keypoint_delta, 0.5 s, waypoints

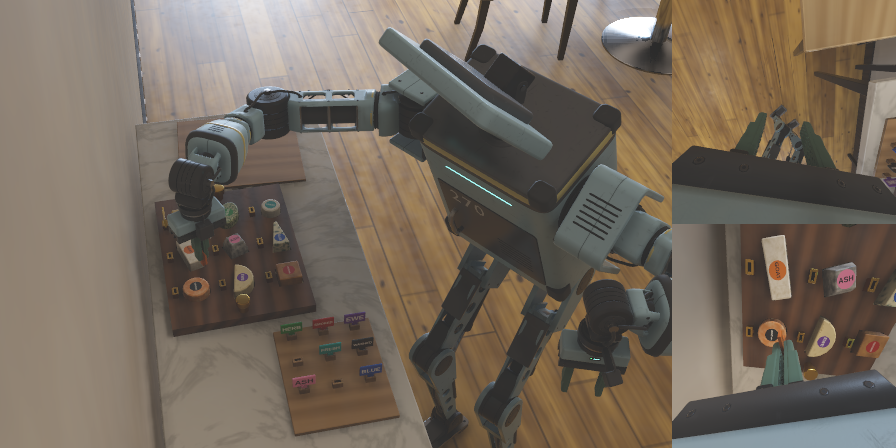R -275 1318 1327, 0 100 0, 83 0 56, 3. L 450 1259 939, 0 100 0, -99 0 16, 48. Base. Camera 1441, 1 68 73, 100 -1 0

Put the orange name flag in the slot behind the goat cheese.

R415518575501501509499501493 L500500500 B500500500
